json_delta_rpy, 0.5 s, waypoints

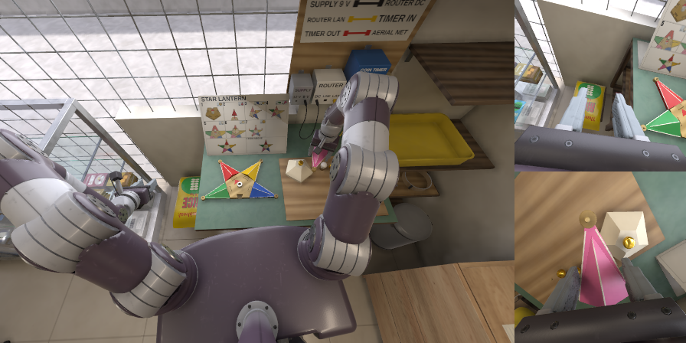R 461 -356 165, 0 -1 -100, 53 84 -1, 64. L 418 344 200, 78 -7 -62, -9 -100 0, 40. Base. Camera 9 -11 884, 50 -8 -86, -16 -99 0

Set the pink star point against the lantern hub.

{"right": {"position": {"x": -15.6, "y": 194.1, "z": -31.0}, "rotation": {"roll": 0.7, "pitch": -0.6, "yaw": -1.0}, "grip": 0.66}, "left": {"position": {"x": -0.4, "y": 0.5, "z": 0.2}}}
